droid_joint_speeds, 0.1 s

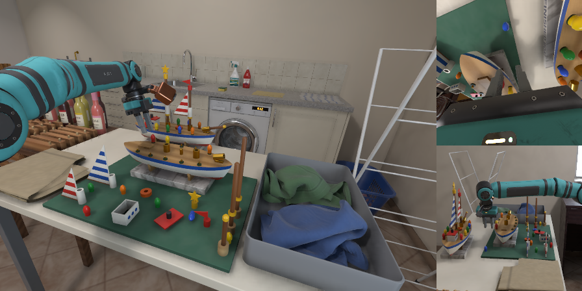R joints -19 33 59 -18 95 109, 921 230 150, 0 -32 -95, 100 0 0, 28. Base. Camera 276 -338 443, 86 33 -40, 38 -92 5

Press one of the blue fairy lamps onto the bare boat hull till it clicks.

[-0.01, 0.06, 0.17, 0.38, -0.33, 0.04, 0.75, 0.000, 0.000, 0.00]
